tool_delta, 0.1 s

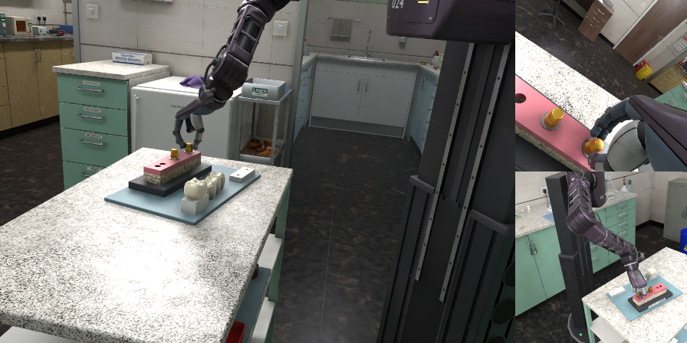R -139 283 978, 2 100 -1, -89 2 46, 16, tips 8 24 103, 21 52 104, 9 55 105, -9 36 47, -18 35 43. Base. Camera 360, 3 32 95, 100 -8 0

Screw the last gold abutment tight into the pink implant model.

R499499499500499450502t502499501i499502501m500502500r500497503l500499504 B500500500
